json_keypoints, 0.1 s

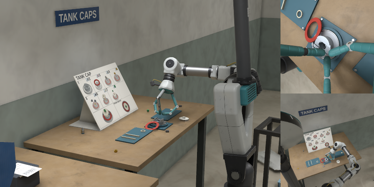R 539 -360 35, -2 51 -86, 3 -86 -51, 8, tips 0 -11 167, 8 5 167, -8 5 167. Base. Camera -437 1571 731, 48 -84 -25, -87 -49 0
{"arm": {"points": [541.7, -421.1, 138.3, 538.5, -348.5, 41.9, 539.5, -372.2, 27.9], "thumb": [0.0, -11.1, 167.0], "index": [8.3, 5.1, 166.6], "middle": [-8.5, 4.7, 166.7]}, "base": [0.0, 0.0, 0.000]}

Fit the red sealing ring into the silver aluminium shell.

{"arm": {"points": [533.9, -400.1, 146.7, 537.1, -332.6, 45.2, 534.9, -372.1, 28.0], "thumb": [0.0, -17.9, 167.8], "index": [15.3, 9.1, 167.0], "middle": [-15.4, 8.5, 167.2]}}
